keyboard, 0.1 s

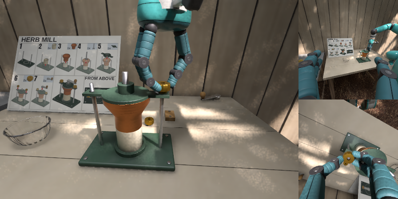R 26 66 244, 0 100 -1, -92 0 -40, 18, tips 0 -19 145, 12 18 146, -12 15 146. L -456 -140 -161, 35 11 93, 94 0 -35, 126, tips 0 75 145, 12 -74 147, -12 -74 147. Base. Head -26 23. Camera 236, 0 39 92, 100 0 0

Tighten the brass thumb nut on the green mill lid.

R> e13 x15
